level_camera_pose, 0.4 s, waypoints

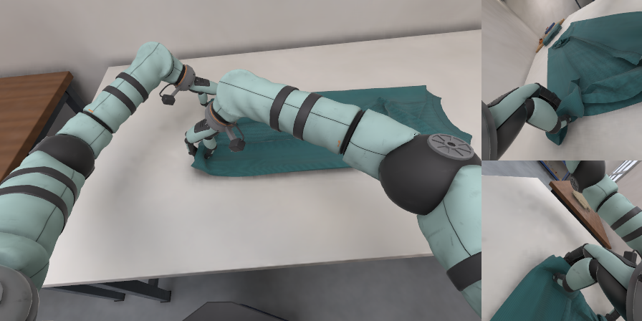R -115 435 329, 1 100 0, -99 1 12, 0, tips 14 37 102, 19 49 105, 4 49 105. L -102 456 509, 9 100 2, -97 9 -23, 3, tips 13 -33 102, 16 -49 104, 3 -49 104. Base. Head 18 42. Camera 1269, -6 81 58, 100 7 0
R471609332501600500401501512000t500500500i500500500m500500500 L474614377509600502403509477003t500500500i500500500m500500500 B500500500 E500500

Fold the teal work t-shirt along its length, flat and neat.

R471609332500600500401500511000t502519490i498483492m500492496 L475615377508600502403509477000t503478489i500517493m501508497 E499501
